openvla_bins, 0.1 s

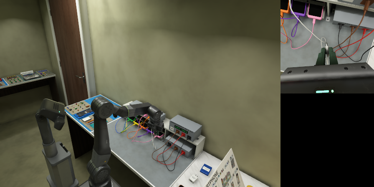R 123 300 1303, 12 76 64, 88 21 -42, 10. Base. Camera 1013, 1 -90 -43

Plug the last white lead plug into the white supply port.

145 122 134 129 141 135 1 128 128 128
